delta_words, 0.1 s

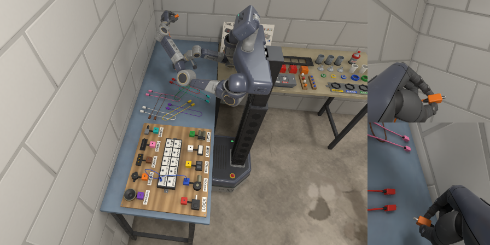R -62 1182 1469, -25 87 43, -94 -11 -32, 2, tips 15 34 124, 16 57 125, 6 45 63, -10 43 56, -22 42 51. L -55 775 1480, 62 36 70, 52 47 -71, 2, tips 15 -34 124, 16 -57 125, 6 -45 62, -10 -43 56, -22 -42 51. Base. Camera 1289, 0 79 61, 100 0 0

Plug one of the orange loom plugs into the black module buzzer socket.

R left 10 down 13 tipaway 13 ccw 3 tipleft 2 close 2t504508498i501493498m500500499r500500500l501499501 L right 11 up 32 away 17 tipnear 2 ccw 1 tipright 7 close 2t502482494i503517493m500500500r500500500l501501501 B500500500
